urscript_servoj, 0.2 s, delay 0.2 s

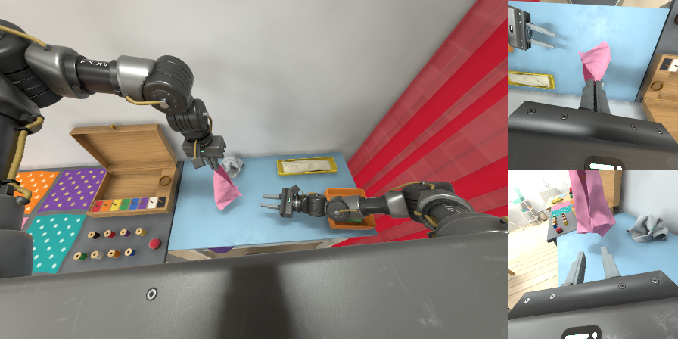R joints 40 43 -104 97 16 13 41, 396 -74 156, 28 92 -27, 96 -29 0, 29. L joints 101 19 -104 115 -70 4 -5, 454 100 364, 0 -10 -100, 18 98 -10, 2. Torso joints 914. Base. Head -5 57. Camera 120 -6 836, 54 -5 -84, -9 -100 0
servoj([0.6897, 0.7432, -1.8221, 1.6930, 0.2822, 0.2289, 0.7164]) # right
rq_move(188) # right
servoj([1.7610, 0.3356, -1.8183, 2.0066, -1.2294, 0.0777, -0.0859]) # left
rq_move(250) # left
set_torso([0.914])
set_base([0.000, 0.000, 0.0000])
set_head([-0.0855, 0.9953])

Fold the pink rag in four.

rq_move(246) # left
set_base([0.000, 0.000, -0.0002])
set_head([-0.0830, 0.9956])
